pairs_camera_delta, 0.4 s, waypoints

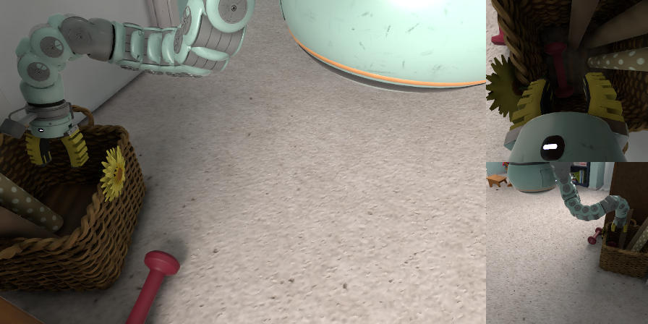R -377 -6 597, -9 87 49, -100 -6 -7, 48. Camera 684, 0 -70 -71

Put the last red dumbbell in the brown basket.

position x=+22 y=+35 z=-65 rotation rx=+3.4 ry=-3.1 rz=+9.1 grip=-1
